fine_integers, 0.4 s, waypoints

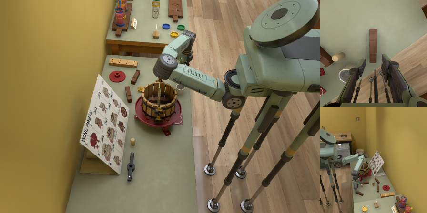R 442 -378 94, 2 -2 -100, -62 -78 0, 42. Base. Camera 611 920 1180, -3 -67 -74, -100 -3 6
44203,-37769,9388,29530,-10312,378,4221,0,0,0

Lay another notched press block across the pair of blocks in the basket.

44207,-37702,2640,29539,-10478,450,4222,0,-20,-1
